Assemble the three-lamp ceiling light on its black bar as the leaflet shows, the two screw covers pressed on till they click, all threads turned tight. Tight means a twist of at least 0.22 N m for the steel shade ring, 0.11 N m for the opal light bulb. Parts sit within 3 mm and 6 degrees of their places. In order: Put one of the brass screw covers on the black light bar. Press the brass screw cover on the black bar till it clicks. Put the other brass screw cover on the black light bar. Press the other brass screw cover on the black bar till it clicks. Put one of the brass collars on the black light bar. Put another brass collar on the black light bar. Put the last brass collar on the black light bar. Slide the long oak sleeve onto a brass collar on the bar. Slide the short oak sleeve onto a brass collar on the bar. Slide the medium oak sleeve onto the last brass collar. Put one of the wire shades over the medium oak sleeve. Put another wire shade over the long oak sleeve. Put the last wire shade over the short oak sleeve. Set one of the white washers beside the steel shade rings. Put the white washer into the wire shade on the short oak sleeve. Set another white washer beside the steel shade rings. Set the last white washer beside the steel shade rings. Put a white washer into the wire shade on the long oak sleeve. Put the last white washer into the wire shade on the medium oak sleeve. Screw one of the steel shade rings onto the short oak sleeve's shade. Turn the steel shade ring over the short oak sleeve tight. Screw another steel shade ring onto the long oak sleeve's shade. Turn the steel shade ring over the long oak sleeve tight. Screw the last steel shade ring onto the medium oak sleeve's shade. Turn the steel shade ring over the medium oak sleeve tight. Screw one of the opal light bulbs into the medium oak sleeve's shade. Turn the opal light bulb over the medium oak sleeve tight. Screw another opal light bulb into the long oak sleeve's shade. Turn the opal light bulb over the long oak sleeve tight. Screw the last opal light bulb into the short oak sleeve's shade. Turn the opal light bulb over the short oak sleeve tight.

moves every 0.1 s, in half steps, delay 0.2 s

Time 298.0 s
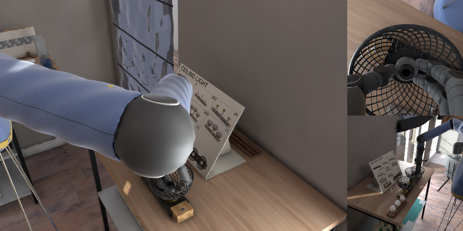C533 R493701452500600500427500568031t500472676i515527678m485525678e489574354

R496496501500548500500e499502496
R494496502500550500500
R494496502502550499500
R494496502502548499500
R494496502500548500500e499502496
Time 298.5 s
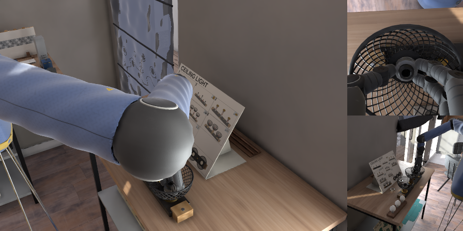C533 R493701452500600500467500594031t500472676i515527678m485525678e488575353

R495496504501550502500
R495496504501540502500
R495496504500528500500
R496496501500488500500
hold
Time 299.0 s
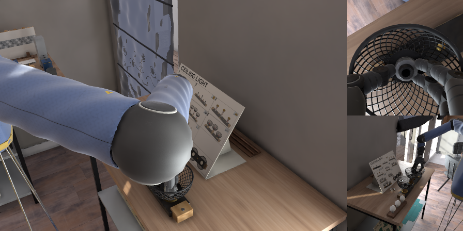C533 R493701451500600500504500600031t500472676i515526678m485525678e488576353

hold
R496496501
hold
Rt500510497i500492498m500494498
Rt500499500i500499500m500499500
Rt500498500i500501500m500501500
Rt500497500i500503500m500503500
Rt500497500i500504500m500504500
hold
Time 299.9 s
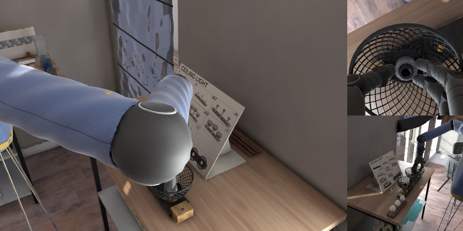C533 R493701452499600500495500600035t500470676i515529678m485526678e488576352

Ri500502500
hold
Rt500499500
hold
R497484500
R497462500t500498500
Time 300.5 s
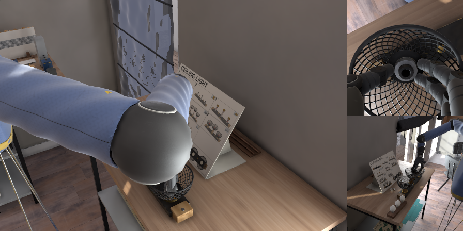C533 R493701452499600500495500600040t500468676i515532678m485529678e488576352

R501440504500476497500t500499500m500502500
R506426510500438497500e496464495
R515430524500414497500t500499500i500501500m500504500
R531446539500408497500
R540464553500408497500
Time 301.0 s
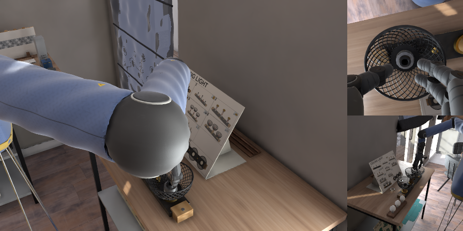C533 R495686454501600501456500590042t500467676i515532678m485531678e487569351

R544482560502412499500e524484543
R544492563502412499500e526484552
R538498565503412497500e524492553
R532506568503410497500e526498557
R523514573504406499500e527500562
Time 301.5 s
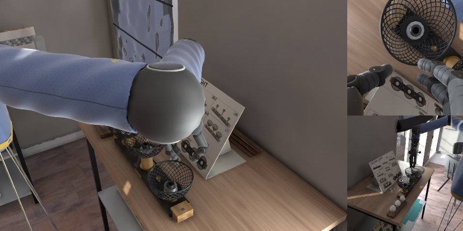C533 R507682470500600504403499525044t500466676i515532678m485533678e494565365

R514522575504404499500e527502574
R500532574503404500500e527508577
R489536570503406500500e524508577
R477540562504410502500e520510575
R470540555504412502500e517512565
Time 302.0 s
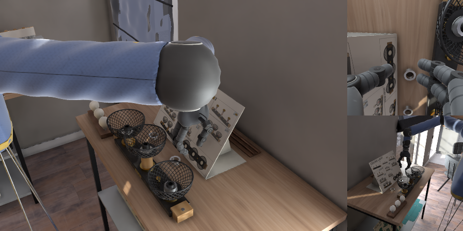C533 R511690490494600504421498439044t500466676i515532678m485533678e502565387

R462542548504414502500e513514568
R459542541501420502500e513510568
R462534533501444502500
R467526523500470500500
R479514510502486499500
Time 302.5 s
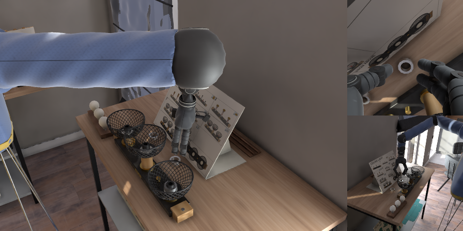C533 R502702502490599500483498402044t500466676i515532678m485533678e506567406

hold
R497496500
hold
hold
R498500501
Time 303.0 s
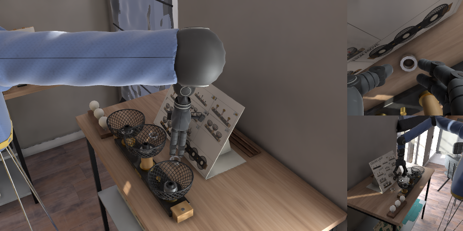C533 R499704504490600500489499401044t500466676i515532678m485533678e506568408

R497510500
R493520498
R489524494
R488524492
R486524493
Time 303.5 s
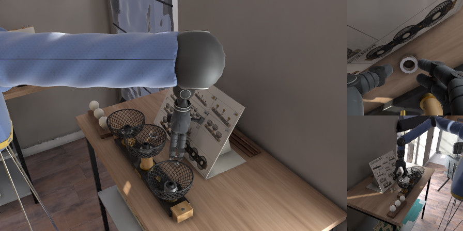C533 R499708503490600500489499401044t500466676i515532678m485533678e506571408

R488524495
R490524498
R496520501
R497510500
R497502500
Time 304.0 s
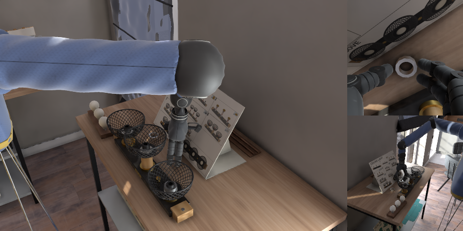C533 R497716502490600500489499401044t500466676i515532678m485533678e507575409

Ri500501500
Rt500504500i500496500m500496500
Rt500505500i500495500m500495500
Rm500495500
Rt500505500i500495500m500495500
Rt500505500i500495500m500495500
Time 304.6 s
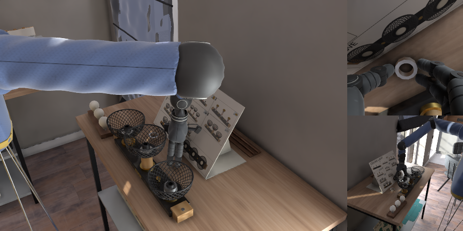C533 R497716502490600500489498401037t500470676i515530678m485529678e507576409

Rt500499500m500495500
Rt500502499i500498499m500499499
Rt500505498i500496499m500497499
Rt500510497i500495498m500496498
hold
Rt500508498m500494499
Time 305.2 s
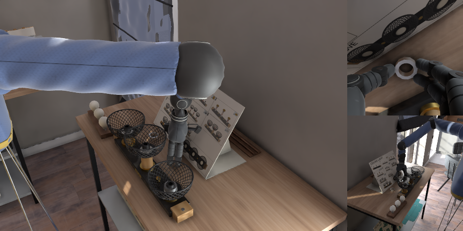C533 R497716502490600500489498401034t500471676i515528678m485527678e507576409

Ri500494499
hold
Rm500494498
hold
R498496501
R501482502
R503462503
R507440505500490500500e498460501
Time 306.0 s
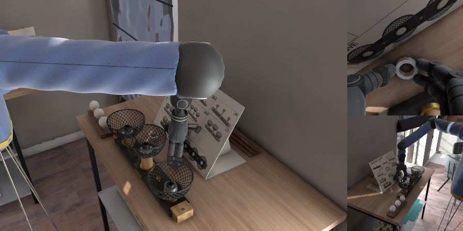C533 R497715502490600500489499401033t500472676i515528678m485527678e507575408

R509424508500474500500
R511410509497448500500
R509402508497426500500
R504398505498418501500
R494398500500414500500e488418513
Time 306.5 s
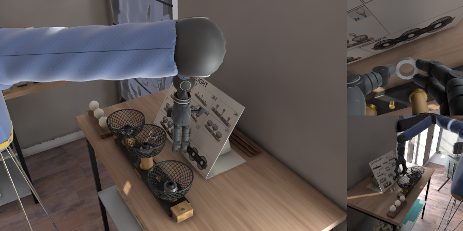C533 R500694503491600496525498403033t500472676i515528678m485527678e506559410

R477404491499414498500
R459414483497416500500
R438436471497416500500
R420462463498416501500e488462484
R412488457498426501500e491476487
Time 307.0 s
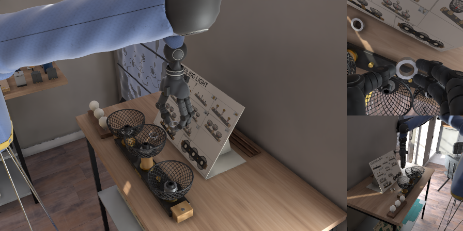C533 R492670499498600491588498453033t500472676i515528678m485526678e502539409

R414506458497440500500
R425528465498466501500
R440546473
R463550485
R482540494
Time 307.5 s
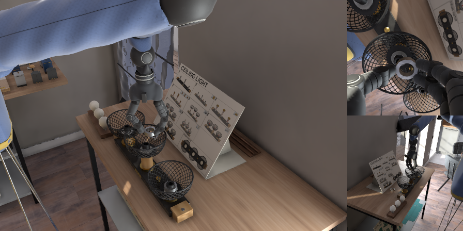C533 R472675489502600491600498496033t500472676i515528678m485526678e502539408

R492522499
hold
hold
hold
R497498500
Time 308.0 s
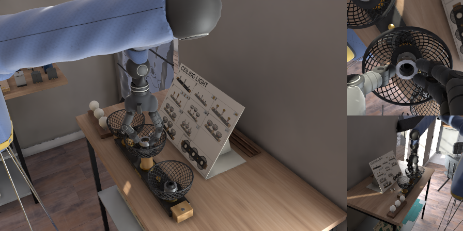C533 R470681488501600490600499495033t500472676i515528678m485526678e503544409

R499502498e499500498
R499506498
R500508500
R498508501
R497508500
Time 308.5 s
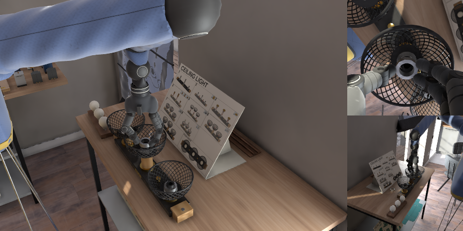C533 R470683488501600490600499495033t500472676i515528678m485526678e503544409

R497508500
R496506501
R496506501
R497506500
R497506500
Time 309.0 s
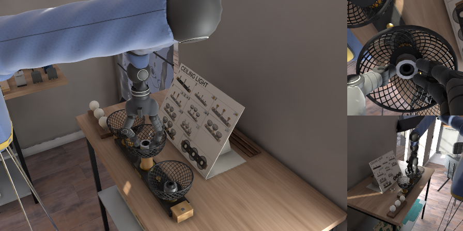C533 R470685488501600490600499495033t500472676i515528678m485526678e504546410

R497506500
R497506500
R497496500
hold
hold
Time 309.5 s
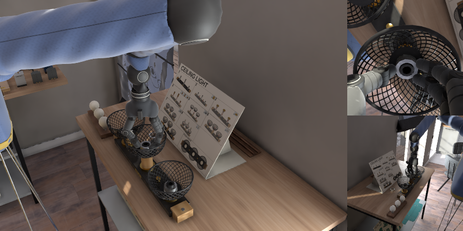C533 R470686488501600490600499495032t500473676i515529678m485525677e504546410

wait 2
Ri500493498m500496499
Rt500504499i500496499m500498500
Rt500501500i500499500m500499500
Rt500499500i500501500m500501500
Rt500497500i500503500m500503500
Rt500497500i500503500m500503500
Rm500503500
Rt500498500i500501500m500502500
Rt500498500m500502500
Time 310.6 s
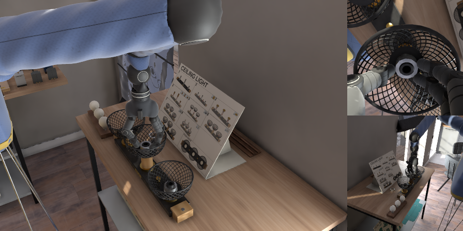C533 R470686488501600490600499495039t500469676i515532678m485529678e504547410

hold
Rm500502501
R497498500502500499500
R497498500507500499500
R496498501511500501500
R497498500513500502500
R497498500511500501500
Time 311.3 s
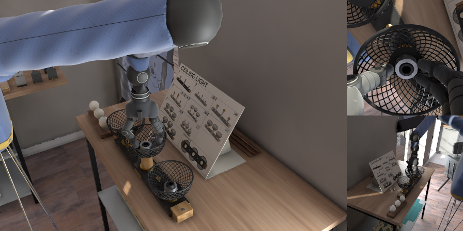C533 R470686488501600495600499495042t500467676i515532678m485532678e503548405

hold
hold
hold
Rt500505500i500495500m500494500
hold
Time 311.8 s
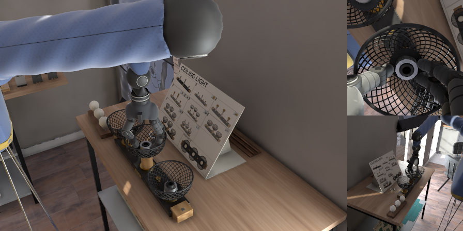C533 R470686488501600500600499495042t500467676i515532678m485532678e503549400

Ri500495500m500494500
Rt500501500i500499500m500494500
Rt500503499i500497499m500497499
Rt500507498i500494498m500494498
Rt500508498i500493498
hold
Rm500494498
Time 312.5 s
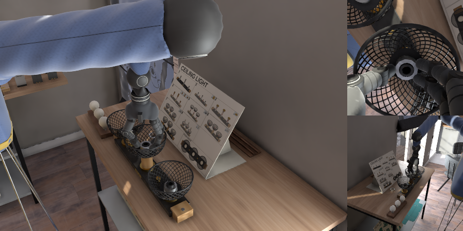C533 R470686488500600500600500495032t500472676i515528678m485526678e503549400

Rt500507498i500493498
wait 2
R496498501500540500500
R496500501500580500500e500512494
R496500501500592500500t500508498
R496500501500592500500t500509497i500492498m500493498
R496500501501592502500t500510497i500491498m500492498e499514490
R496500501500592500500
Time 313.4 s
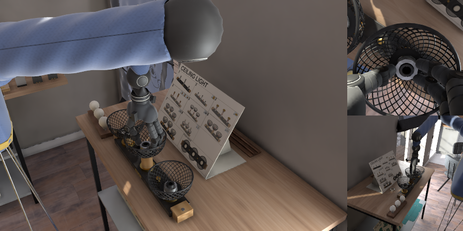C533 R470687488500600500570500429032t500472676i515528678m485526678e503552399

R497500500500594500500t500510497
R497500500500594500500e501514486
R497500500500592500500
R497500500500592500500e501512489
R497500500500594500500
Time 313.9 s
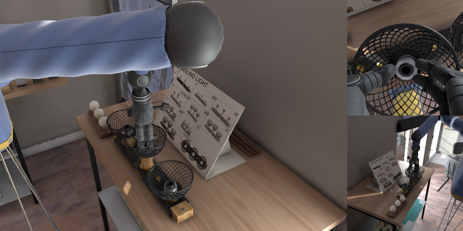C533 R471687489500600500488500401032t500472676i515527678m485525678e504554399

R496500498500594500500e499514490
R496500498500594500500
R496500498501592502500e498514486
R496500498501592502500
R496500498500594500500
